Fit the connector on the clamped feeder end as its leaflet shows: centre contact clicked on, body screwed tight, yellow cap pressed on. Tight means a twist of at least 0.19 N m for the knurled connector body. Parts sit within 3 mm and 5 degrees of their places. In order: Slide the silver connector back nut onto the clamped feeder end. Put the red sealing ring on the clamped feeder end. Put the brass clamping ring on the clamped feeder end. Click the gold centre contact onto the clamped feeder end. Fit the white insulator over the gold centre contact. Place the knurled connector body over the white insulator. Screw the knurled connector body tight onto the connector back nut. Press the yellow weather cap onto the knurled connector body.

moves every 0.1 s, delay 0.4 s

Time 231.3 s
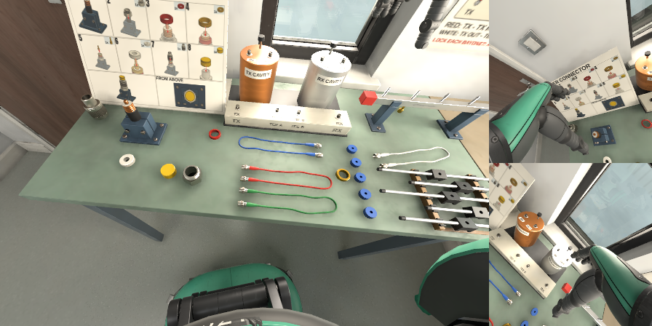C558 R568531341500600499483501599096t515488623i521606624m504606625r487607622l472604602e621500249 L446512344500600500517500401096t515512623i521394624m504394625r487393622l472396602e411526278

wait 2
R502499500
R506499500500500501500
R511499500500501501500e503505496
R515499500500501502500e503505495
R518499500500501502500e504507494 L500499499
R521500500499501503500e506511494
R523502501499500504500e506514494
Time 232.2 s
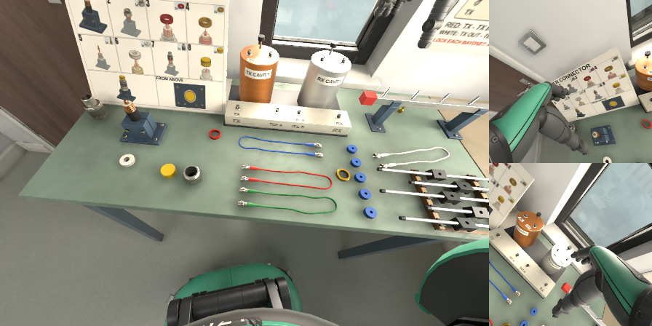C558 R569531341499600499483500599096t515488623i521606624m504606625r487607622l472604602e621500249 L446512344500600500517500401096t515512623i521394624m504394625r487393622l472396602e411526278

R523503501499499504500e506515494
R523506501499499504500e506518495
R522507501499498505500e506519497
R519509501499496505500e505520500
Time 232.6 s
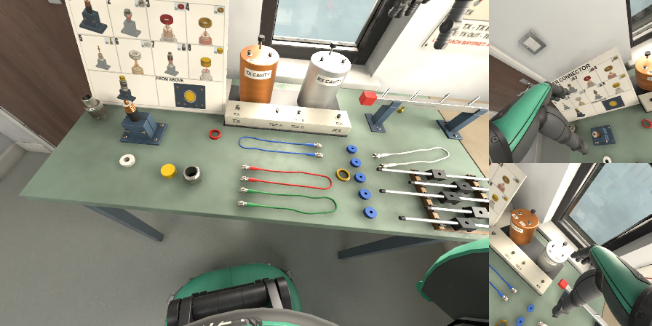C558 R577531341496600499485501599096t515488623i521606624m504606625r487607622l472604602e623504246 L446513344500600500517500401096t515512623i521394624m504394625r487393622l472396602e411526278

R516510502499494505500e504521503
R511512504499493506500e503522506
R506512506499492505500e502523508
R502512507500490504500e501521512
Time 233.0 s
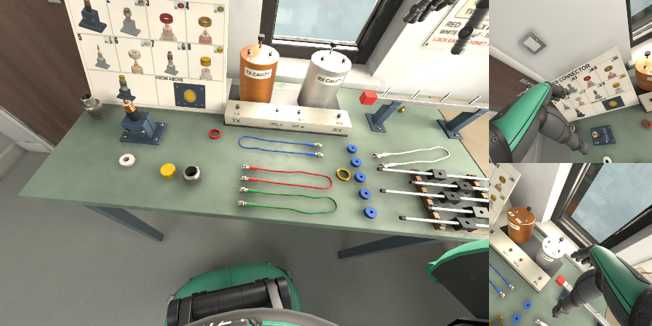C558 R586533341488599497482500598096t515488623i521606624m504606625r487607622l472604602e626511244 L446512344500600500517500401096t515512623i521394624m504394625r487393622l472396602e411526278

R497513508500489504500e499518515
R492510510501488503500
R489509510501486502500
R486505511502486501500e494508521 Le500501500
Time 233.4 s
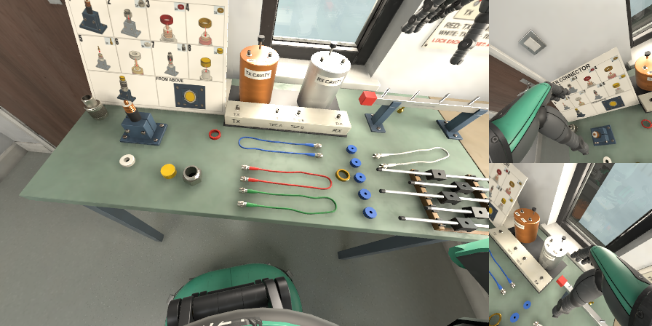C558 R589538343481598495471500596096t515488623i521606624m504606625r487607622l472604602e627520246 L446512344500600500517500401096t515512623i521394624m504394625r487393622l472396602e410526278

R484503511502486500500e494503521
R483499512503485498500e493498523
R482498512503485497500e492495522
R484495511504487496500e492493519
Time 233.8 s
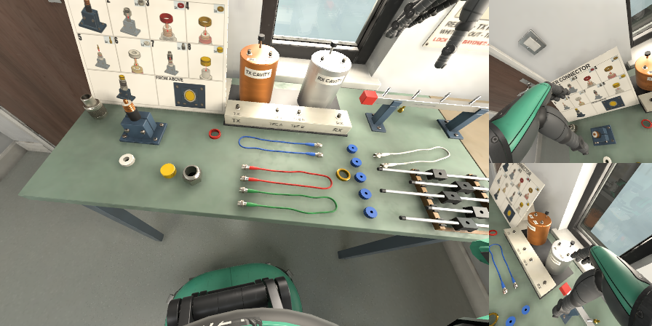C558 R586542347478597492454497589096t515488623i521606624m504606625r487607622l472604602e626527253 L446512344500600500517500401096t515512623i521394624m504394625r487393622l472396602e411526278

R486493509504488496500e492491518
R488492508504488495500e492490515
R490490507504489495500e493487513
R492490506504491495500e493487512
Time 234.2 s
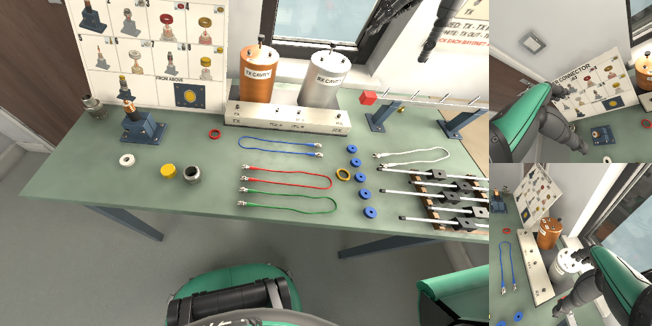C558 R579542352483598492437495577096t515488623i521606624m504606625r487607622l472604602e623527262 L446512344500600500517500401096t515512623i521394624m504394625r487393622l472396602e411526278

R494490505504493495500e495489509
R495491505503493495500e495490507
R497491504503494495500e495490507
R498492503502496496500e496490504 Le500499500
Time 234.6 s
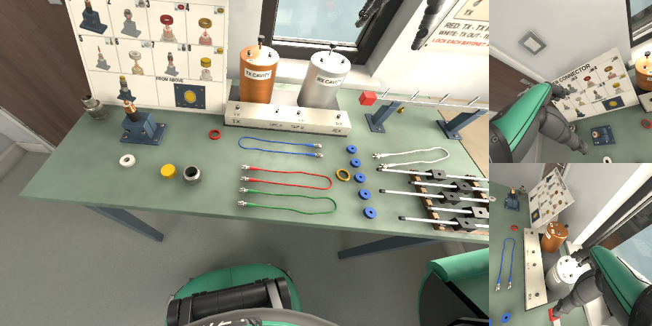C558 R575539355490599495425496565096t515488623i521606624m504606625r487607622l472604602e619523269 L446512344500600500517500401096t515512623i521394624m504394625r487393622l472396602e411526278

R499494501502497497500e497492502
R500496501e499497500
Re499498501
hold
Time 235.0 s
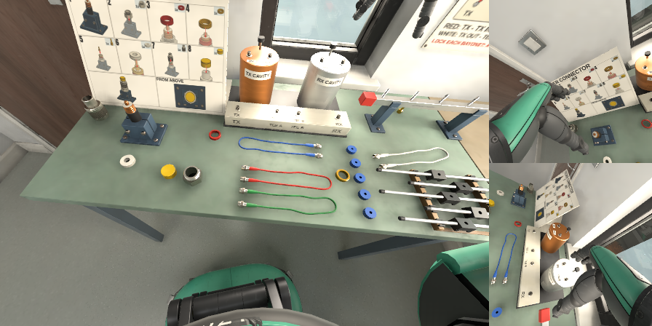C557 R573536358498600499419499558096t515488623i521606624m504606625r487607622l472604602e617519272 L446513344500600500517500401096t515512623i521394624m504394625r487393622l472396602e411527278

hold
hold
hold
B499498502
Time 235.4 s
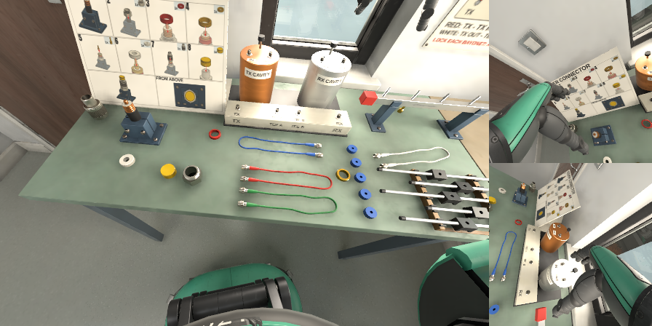C558 R573534358500600500417500556096t515488623i521606624m504606625r487607622l472604602e616516272 L446512344500600500517500401096t515512623i521394624m504394625r487393622l472396602e411526278

B497491508
B493480518
B490470528
B487462535
B486456540
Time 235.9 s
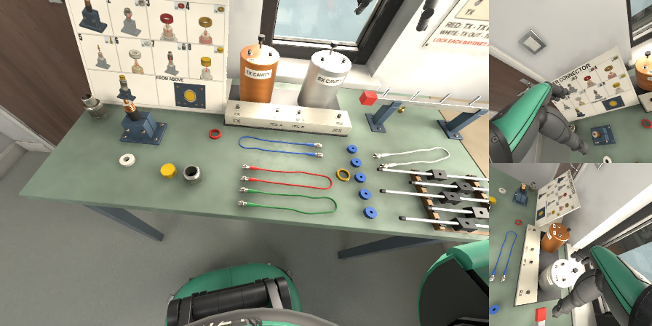C558 R573534358500600500417500556096t515488623i521606624m504606625r487607622l472604602e616516272 L446512344500600500517500401096t515512623i521394624m504394625r487393622l472396602e411526278

B485453543
B486453543
B487457539
B488463534
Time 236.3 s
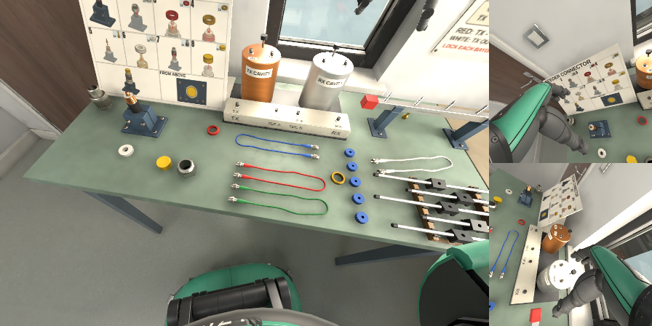C558 R573534358500600500417500556096t515488623i521606624m504606625r487607622l472604602e615516271 L446512344500600500517500401096t515512623i521394624m504394625r487393622l472396602e410526280

B490473525
B494483516
hold
hold
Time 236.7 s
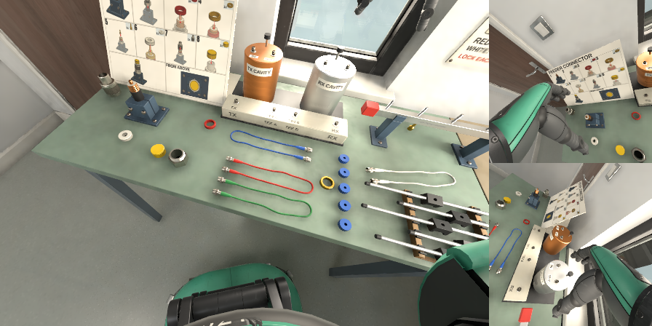C558 R573534358499600500417500556096t515488623i521606624m504606625r487607622l472604602e614516271 L446512344500600500517500401096t515512623i521394624m504394625r487393622l472396602e409526280

hold
hold
hold
hold
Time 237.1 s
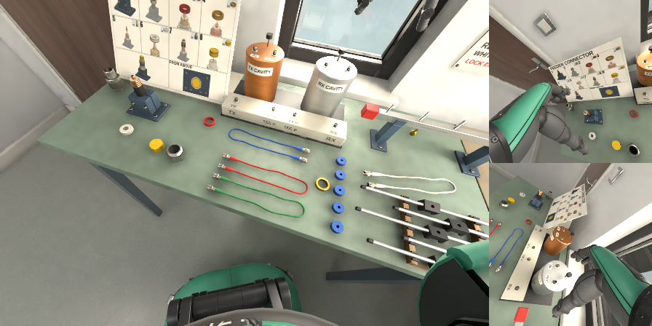C558 R573534358499600500417500556096t515488623i521606624m504606625r487607622l472604602e616516272 L446512344500600500517500401096t515512623i521394624m504394625r487393622l472396602e410526278

hold
hold
hold
Li501500500r500505501
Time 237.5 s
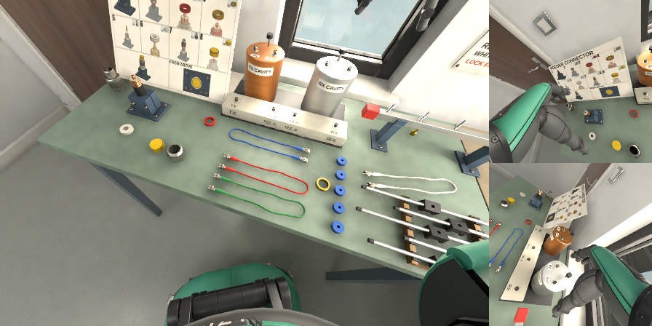C558 R573534358500600500417500556096t515488623i521606624m504606625r487607622l472604602e616516272 L446512344500600500517500401096t515512623i521394624m504394625r487393622l472396602e411526278

Lm501500500r500528499l501515506
Li502500500m502500500r501560478l505546502
Lr502558452l507563477
Lr504532448l506546454
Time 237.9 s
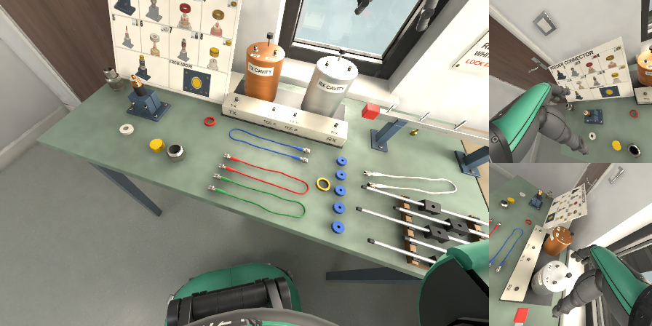C558 R573534358500600500417500556096t515488623i521606624m504606625r487607622l472604602e616516272 L446512344500600500517500401096t515512623i521394624m504394625r487393622l472396602e411526278

Lr502507468l503517460
Lr500500489l501500479
hold
L501507497500503500500t500496501i500507501m500504500r500500499l501500497e493504496
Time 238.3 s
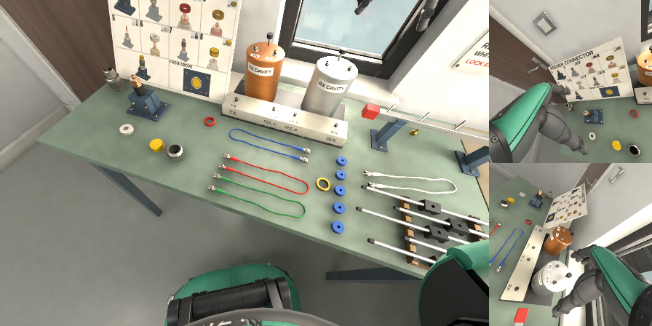C558 R573534358500600500417500556096t515488623i521606624m504606625r487607622l472604602e616516272 L446512344500600500517500401096t515512623i523395624m506394625r490459587l477455593e411526278

L505527491500510500500t500490501i500513501m500510500e479514487
L508546485500517500500t500489501i501514501m500512500l500500499e466521477
L509554482500520500500t500488500i501511500m500512500e464524472
L510555481499520499500t500488500i500504500m500512500e471528473
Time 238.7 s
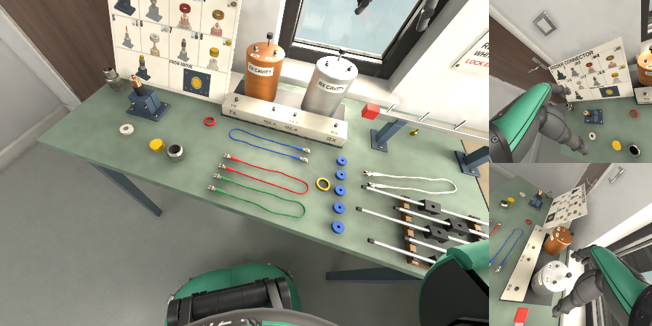C558 R573534358500600500417500556096t515488623i521606624m504606625r487607622l472604602e616516272 L446512344500600500517500401096t515512623i523395624m506394625r490460567l479461561e411526278

L511555482499520499500t500494500i500504500m500505500e478532474
L511555482500521499500t500495500i500504500m500505500
L510555482500521499500t500493500i500503500r500500499l500500499
L510554482499520499500t500499500i500500499m500501500r500499500l500499500e490533475
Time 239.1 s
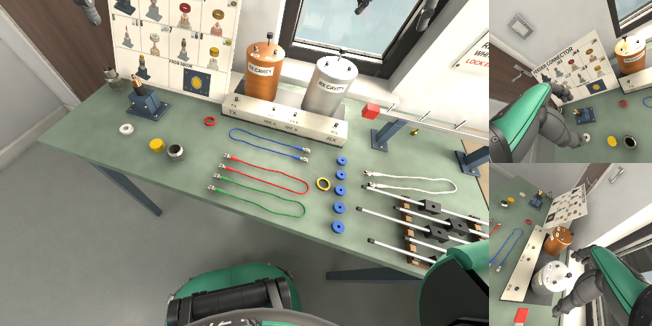C558 R573534358500600500417500556096t515488623i521606624m504606625r487607622l472604602e616516272 L450531338499600501494501400073t515498624i524412626m506408625r490460566l479461560e400533271

L510554482499520500500t500494500i500503500m500503500
L510554483500520500500t500501500i500501500m500501500
L510554483500520500500
L508553485500518499500r500501500l500501500
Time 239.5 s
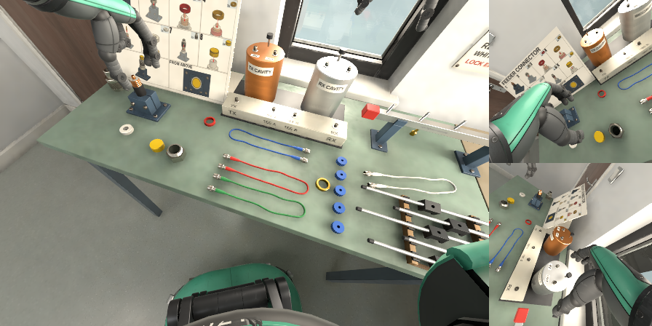C558 R573534358500600500417500556096t515488623i521606624m504606625r487607622l472604602e616516272 L454554330500600500465500406060t515490624i524415626m506415625r490460566l479461559e392546260

L506549490500515499500
L503539495500511499500t500501500
L501521498
hold
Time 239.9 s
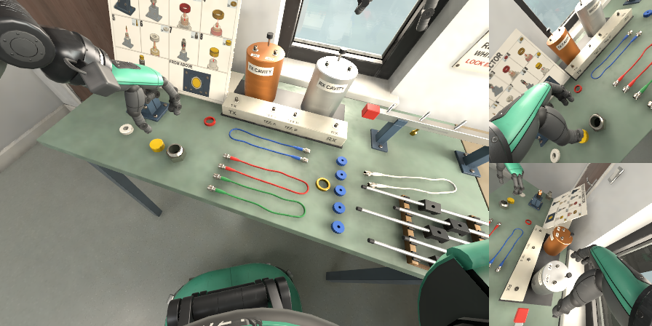C558 R573534358500600500417500556096t515488623i521606624m504606625r487607622l472604602e616516272 L458576323499600500440500420059t515490624i524416625m506416625r490459566l478460560e389557250

hold
hold
hold
L499508498
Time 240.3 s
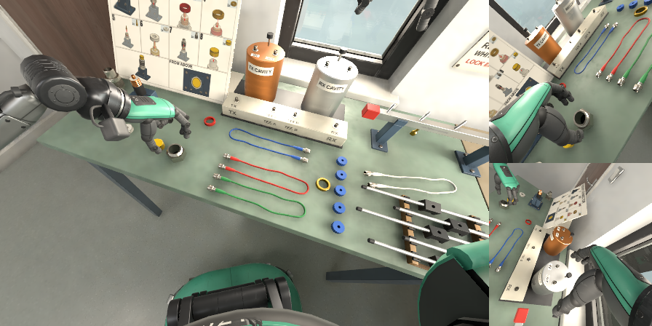C558 R573534358500600500417500556096t515488623i521606624m504606625r487607622l472604602e616516272 L459589321500600500430500428060t515490624i524416625m506416625r490460566l478461560e388562244

L499517496
L499521497
L500519499
L500516500
L500512499
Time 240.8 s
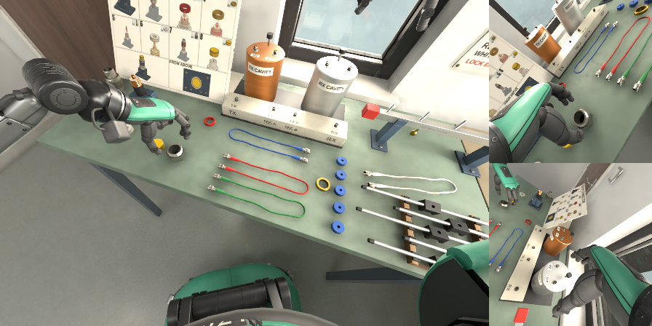C558 R573534358500600500417500556096t515488623i521606624m504606625r487607622l472604602e616516272 L459591321500600500430500428060t515490624i524416625m506416625r490460566l478461560e388562243

L500507499
hold
hold
hold
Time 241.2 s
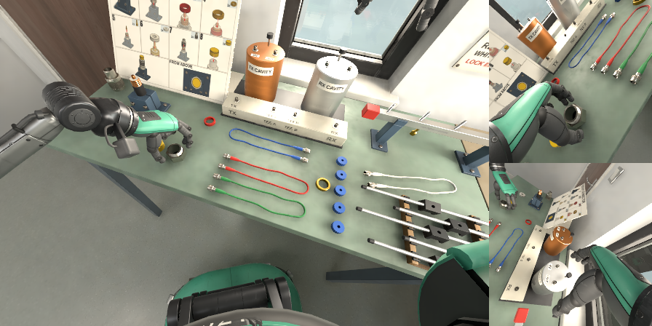C558 R573534358500600500417500556096t515488623i521606624m504606625r487607622l472604602e616516272 L459599321500600500430500428060t515490624i524416625m506416625r490460566l478461560e388564241

hold
hold
L501499500
hold
L500499500
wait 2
Lt500495500i500505500m500505500
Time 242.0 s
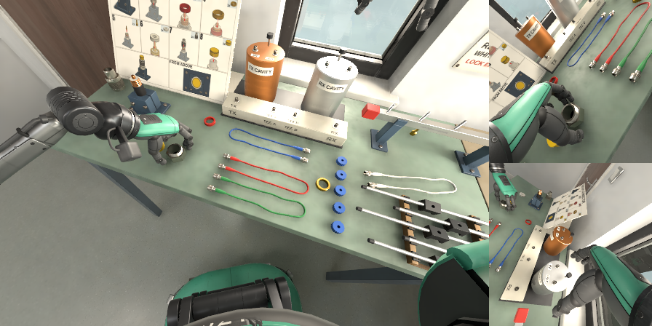C558 R573534358500600500417500556096t515488623i521606624m504606625r487607622l472604602e616516272 L459600320500600500430500428060t515490624i524416625m506416625r490460566l478461560e388565240

hold
Lt500495500i500505500m500505500
Lt500496500i500505500m500505500
Lt500496500i500505500m501505500
Lt500496500i500505500m501505500
L500499500500499500500t500496500i499500500m500505500
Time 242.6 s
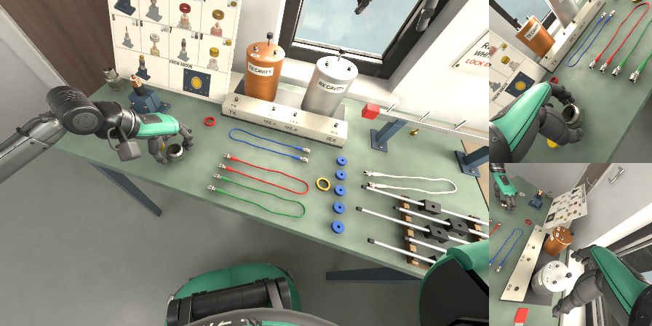C558 R573534358500600500417500556096t515488623i521606624m504606625r487607622l472604602e616516272 L459600320500600500430500428053t515487624i524420625m506419625r490460566l478461560e388565241

Lt500496500i500499500m500505500
Lt500499500i500501500m500501500
Lt500493499i500505500m500503499r500499499l501500499
Lt501486498i499508499m500506498r500500497l501500497
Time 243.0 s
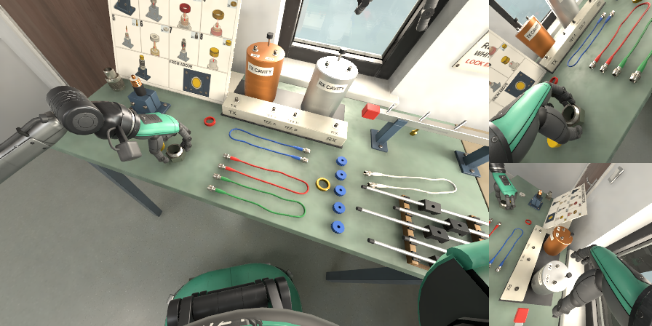C558 R573534358500600500417500556096t515488623i521606624m504606625r487607622l472604602e616516272 L459600320500600500430500428043t515482624i524425625m507425625r490460566l478461560e388565240

L500499499t501483496i499509498m499509497
L500493499r500500497l501500497
L500484500t501482496i499510498m500510497r500500497l501499497
L500472500m500510497r500500497
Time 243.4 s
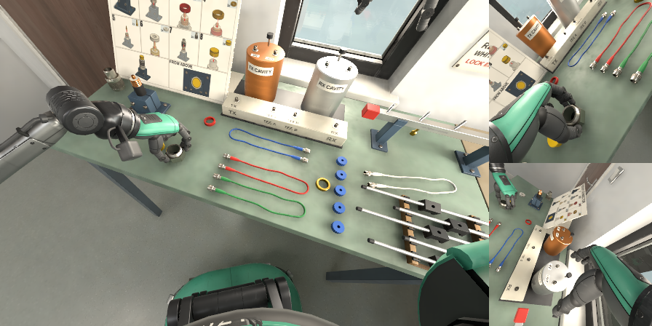C558 R573534358500600500417500556096t515488623i521606624m504606625r487607622l472604602e616516272 L459600321500600500431500428040t515481625i524426626m507427626r490460566l479461560e388565241

L500467500500501501500r500500497l500500498
L500476499r500500497l500500498
hold
L500498500
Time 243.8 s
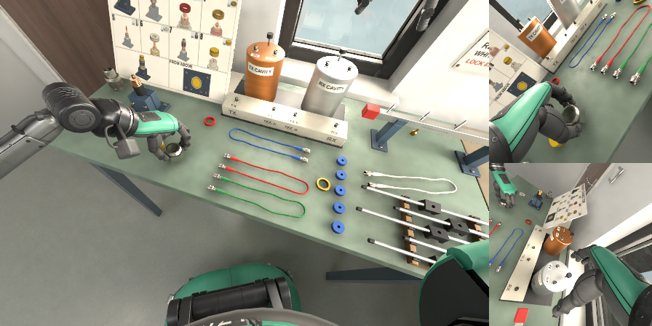C558 R573534358500600500417500556096t515488623i521606624m504606625r487607622l472604602e616516272 L459597320500600500431500428038t515480624i523427625m506428625r490460562l479461556e388564241

Lr499499498l500499499
L499497502
L490490515
L480481531500501500500r500499499l500499499
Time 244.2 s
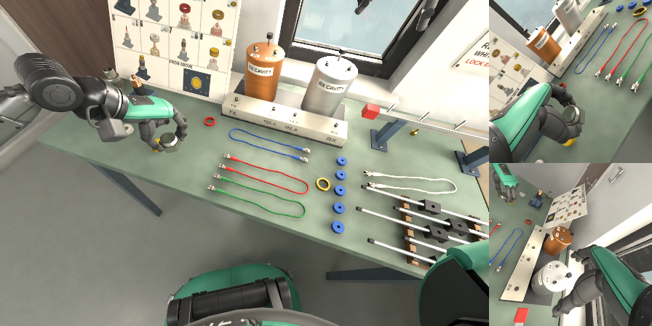C558 R573534358500600500417500556096t515488623i521606624m504606625r487607622l472604602e616516272 L459588320500600500430500428038t515480624i523428625m506428625r491460559l479460553e388562243

L475475540e506487522
L474474540
L474474540r500498499
L474475539
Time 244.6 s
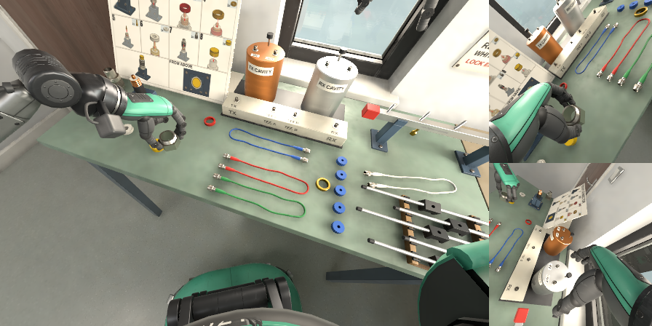C558 R573534358500600500417500556096t515488623i521606624m504606625r487607622l472604602e616516272 L458586323499600500430500428038t515480624i523428625m506428625r490459557l479459552e388561245

L475474539
L474474540501501500500
L474475540
L475478538
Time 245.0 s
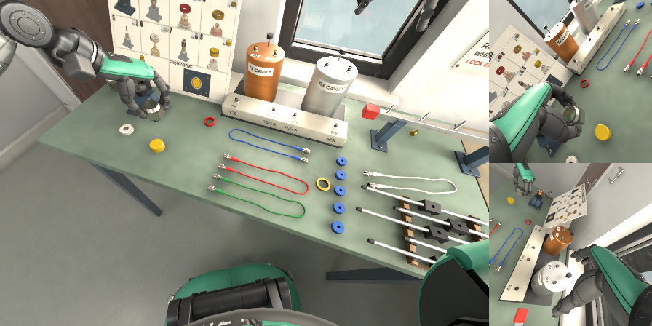C558 R573534358500600500417500556096t515488623i521606624m504606625r487607622l472604602e616516272 L447577339500600500430499429038t515480624i523428625m506428625r490458556l478459551e392556255

L480492531
L486507522
L492511512
hold
